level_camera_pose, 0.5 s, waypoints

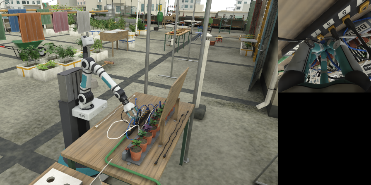R -2 904 1508, 55 80 -25, 72 -61 -33, 5, tips 0 -7 139, 10 -4 145, 10 8 143, -9 8 143, -9 -4 146. Base. Camera 983, 1 40 92, 100 -3 0
R499726627555580475572439467005t500500500i500500500m500500500r500500500l500500500 B500500500

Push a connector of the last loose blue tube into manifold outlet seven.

R500729627555580475572439467024t500519484i460515455m474471462r525470463l542515453
